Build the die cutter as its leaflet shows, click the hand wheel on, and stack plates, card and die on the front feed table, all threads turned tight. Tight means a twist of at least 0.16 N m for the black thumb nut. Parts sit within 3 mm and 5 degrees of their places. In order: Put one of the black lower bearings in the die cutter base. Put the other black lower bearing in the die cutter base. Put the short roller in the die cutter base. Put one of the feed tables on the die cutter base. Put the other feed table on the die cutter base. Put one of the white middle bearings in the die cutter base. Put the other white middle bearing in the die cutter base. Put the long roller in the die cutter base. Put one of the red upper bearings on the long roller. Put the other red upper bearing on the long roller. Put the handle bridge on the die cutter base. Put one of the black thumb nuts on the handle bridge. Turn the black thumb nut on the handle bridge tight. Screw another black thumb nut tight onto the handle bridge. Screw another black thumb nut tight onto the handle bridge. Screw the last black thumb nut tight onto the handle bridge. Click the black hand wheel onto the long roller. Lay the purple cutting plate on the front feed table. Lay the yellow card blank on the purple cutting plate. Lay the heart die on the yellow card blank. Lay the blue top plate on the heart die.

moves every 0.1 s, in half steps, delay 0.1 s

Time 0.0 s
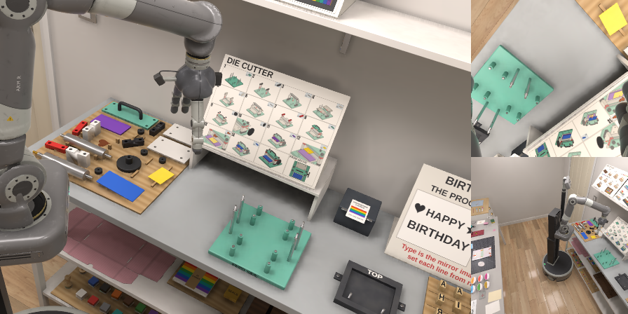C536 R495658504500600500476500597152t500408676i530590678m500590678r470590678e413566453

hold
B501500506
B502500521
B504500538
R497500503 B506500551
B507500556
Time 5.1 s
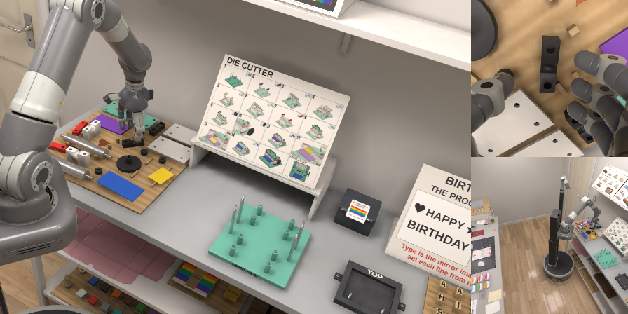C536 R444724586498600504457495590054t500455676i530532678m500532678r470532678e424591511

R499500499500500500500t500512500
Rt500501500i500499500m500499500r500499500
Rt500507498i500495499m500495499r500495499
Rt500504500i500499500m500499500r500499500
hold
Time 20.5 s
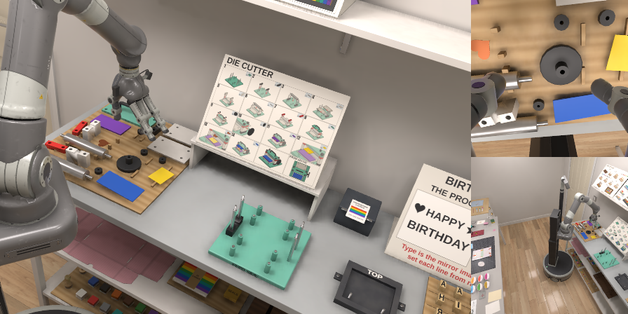C536 R445707574502600498568497427090t500442676i530625657m500555678r470624657e408580500

R526534577501568501500
R536536578503568500500
R539538581503570500500
R539540581503570500500
R541540579503568497500
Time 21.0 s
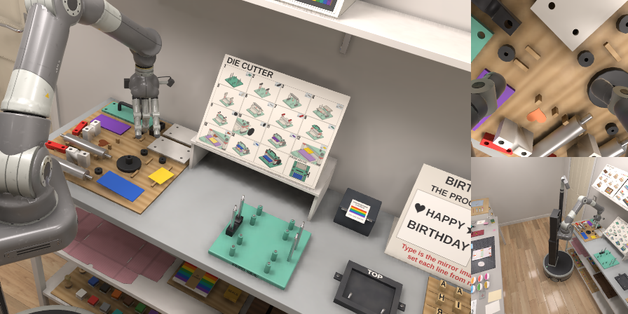C536 R454717594500600497513497401090t500442676i530625657m500555678r470624657e409599522

R541538577503568497500
R533532567503558500500
R524522547503540500500
R515510525503522500500
R507502510
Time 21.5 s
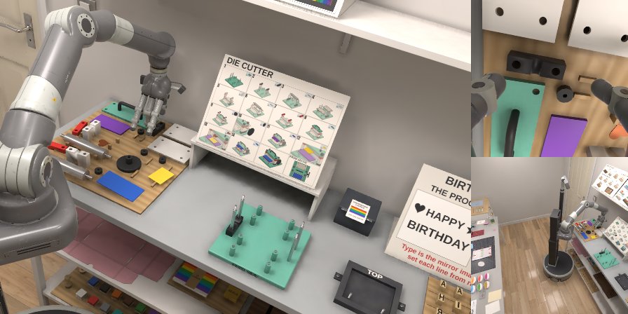C536 R461725609499600497467497406090t500442676i530625657m500555678r470624657e413617534

hold
hold
R501498499501500499500
hold
hold
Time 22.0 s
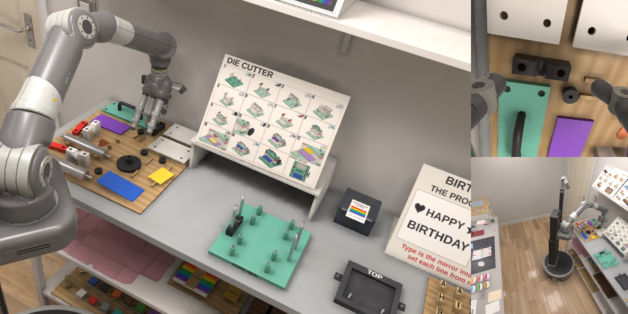C536 R462725610500600498467498406090t500442676i530625657m500555678r470624657e413617534

hold
R501514501
R502530504
R503544506500502500500
R503548506
R501540501
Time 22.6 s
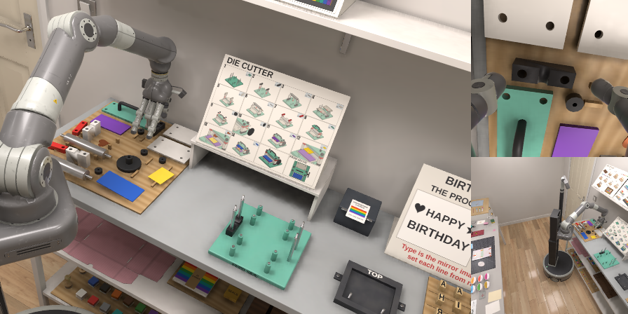C536 R462732611500600498466498406090t500442676i530625657m500555678r470624657e414623537

R501528499t500503500m500496500
R499514499t500511500m500488500
Rt500512500m500488500
R499502499t500511500m500495500
Rt500505500
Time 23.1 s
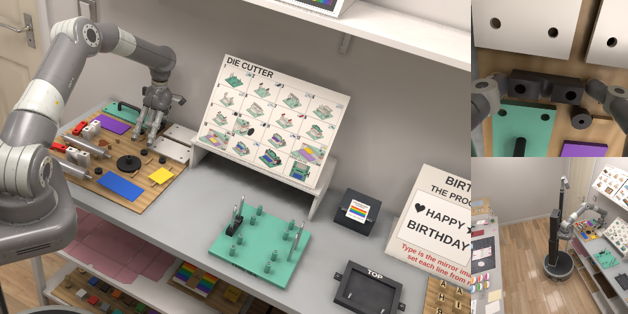C536 R463737611500600498466499406074t500448676i530625657m500546678r470624657e414624538

Rt500506500i500499501m500489499r500498502
R499502499499500501500t500513498i500495504m500476496r500494505
Rt500520497i500491507m500467493r500493506
R499500499m500470493r500492506
R497486492t500523496i500492506m500469492r500492506
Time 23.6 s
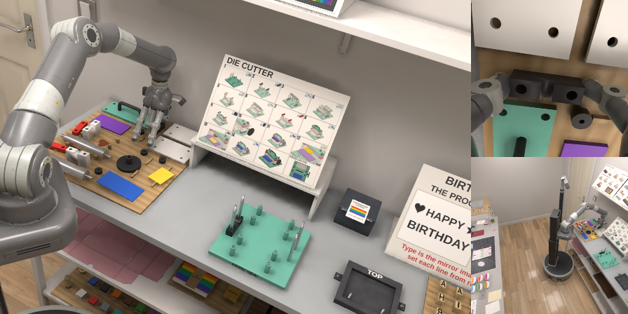C536 R463737611500600499466499406070t500449676i530617663m500543678r470618663e414624537

R491468483t500522496i500492506m500470492r500492506
R483446465t500521497i500492505m500470493r500492505
R474434446t500520497i500492505m500471493r500492505
R470424433i500492505r500492505
R468422426t500519497i500492505m500472493r500492505
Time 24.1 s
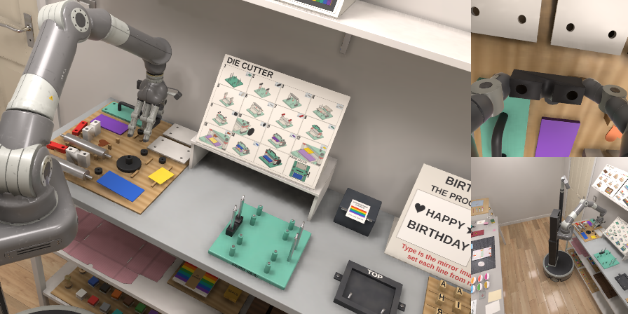C536 R457723599500600499466499406070t500450676i530606671m500543678r470606671e407607528

R469424425i500492504r500493504
R476426423m500473494
R493432417i500496502
R516440410i500496502r500498501
R541454410
